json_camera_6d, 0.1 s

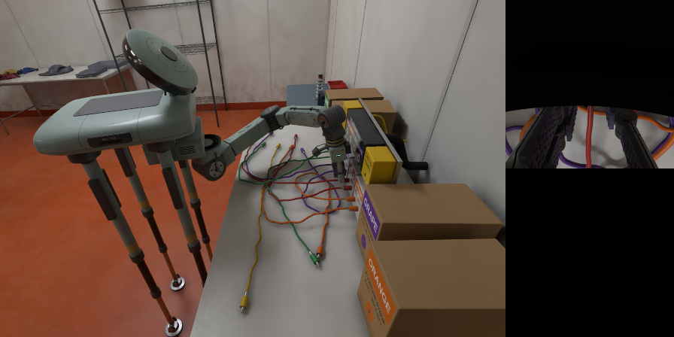R 336 26 992, 30 80 52, -9 57 -82, 28. Base. Camera 682, -8 -82 -56
{"arm": {"position": [0.336, 0.026, 0.992], "rotation": [0.950, -0.197, -0.241, -0.089, 0.570, -0.817], "gripper": 0.028}, "base": [0.000, 0.000, 0.000]}

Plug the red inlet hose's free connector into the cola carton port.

{"arm": {"position": [0.307, 0.000, 1.005], "rotation": [0.953, -0.247, -0.172, -0.002, 0.566, -0.824], "gripper": 0.028}, "base": [0.000, 0.000, 0.000]}
